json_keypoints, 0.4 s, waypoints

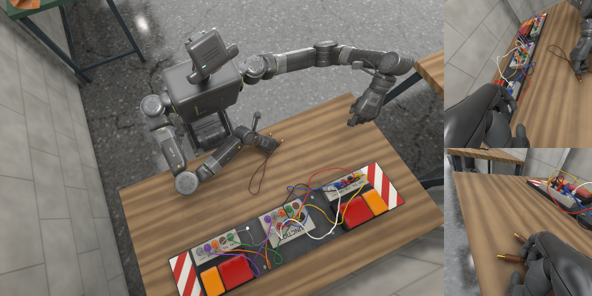R 314 211 816, -25 29 -92, 75 66 0, 14, tips 17 27 106, 17 68 107, 6 44 74, -10 41 66, -21 40 59. L 419 473 1041, 0 0 -100, -70 71 0, 15, tips 17 -25 106, 17 -68 108, 6 -43 75, -10 -40 66, -21 -39 60. Base. Camera 555 -112 1781, -30 9 -95, 41 91 -4
{"right": {"points": [344.4, 175.8, 926.7, 301.2, 199.4, 815.9, 327.0, 222.0, 816.0], "thumb": [17.5, 26.6, 105.8], "index": [17.2, 67.9, 107.4], "middle": [6.5, 43.8, 74.1], "ring": [-9.9, 40.5, 66.1], "little": [-21.2, 39.5, 59.0]}, "left": {"points": [419.1, 473.3, 1161.4, 406.3, 485.6, 1041.4, 431.1, 460.2, 1041.4], "thumb": [17.2, -25.5, 106.5], "index": [17.4, -68.4, 107.7], "middle": [6.3, -43.5, 74.6], "ring": [-10.0, -40.0, 66.1], "little": [-21.5, -38.9, 60.0]}, "base": [0.0, 0.0, 0.000]}

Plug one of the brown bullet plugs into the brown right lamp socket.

{"right": {"points": [345.4, 179.4, 925.6, 298.6, 195.9, 814.8, 322.3, 223.3, 814.8], "thumb": [16.5, 25.1, 106.7], "index": [17.2, 67.8, 108.3], "middle": [6.5, 43.9, 73.5], "ring": [-10.0, 40.7, 66.1], "little": [-21.6, 39.6, 58.2]}, "left": {"points": [419.2, 473.4, 1161.3, 406.3, 485.7, 1041.3, 431.2, 460.3, 1041.3], "thumb": [17.2, -26.3, 106.0], "index": [17.3, -68.5, 107.7], "middle": [6.3, -43.9, 74.6], "ring": [-10.1, -40.1, 66.5], "little": [-21.0, -38.3, 59.6]}, "base": [0.0, -0.1, 0.000]}
